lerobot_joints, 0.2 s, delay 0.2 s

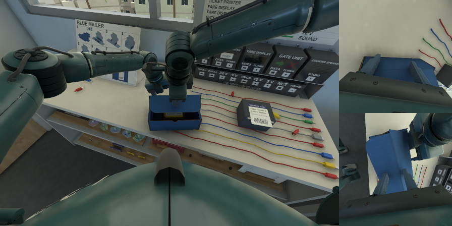R joints 117 15 -117 105 91 -64 -2, 462 -22 923, 32 0 -95, 95 2 32, 40. L joints 88 13 -107 61 108 -57 43, 581 15 810, 8 -33 -94, -1 -95 33, 80. Torso joints 334. Base. Head 0 50. Camera 106 0 1257, 64 0 -77, 0 -100 0
{"right_j1.pos": 116.5, "right_j2.pos": 14.8, "right_j3.pos": -117.2, "right_j4.pos": 105.3, "right_j5.pos": 90.8, "right_j6.pos": -63.6, "right_j7.pos": -2.5, "right_grip.pos": 37, "left_j1.pos": 87.6, "left_j2.pos": 13.0, "left_j3.pos": -107.4, "left_j4.pos": 60.9, "left_j5.pos": 108.3, "left_j6.pos": -56.6, "left_j7.pos": 42.6, "left_grip.pos": 73, "t1.pos": 333.5, "forward.pos": 0.0, "left.pos": 0.0, "turn_left.pos": 0.0, "pan.pos": 0.0, "tilt.pos": 49.9}

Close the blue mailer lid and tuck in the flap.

{"right_j1.pos": 116.9, "right_j2.pos": 13.6, "right_j3.pos": -119.5, "right_j4.pos": 106.6, "right_j5.pos": 86.7, "right_j6.pos": -61.5, "right_j7.pos": 1.9, "right_grip.pos": 36, "left_j1.pos": 87.4, "left_j2.pos": 12.9, "left_j3.pos": -107.3, "left_j4.pos": 61.0, "left_j5.pos": 108.6, "left_j6.pos": -56.8, "left_j7.pos": 42.3, "left_grip.pos": 73, "t1.pos": 334.4, "forward.pos": -0.1, "left.pos": 0.1, "turn_left.pos": 0.0, "pan.pos": 0.0, "tilt.pos": 49.9}
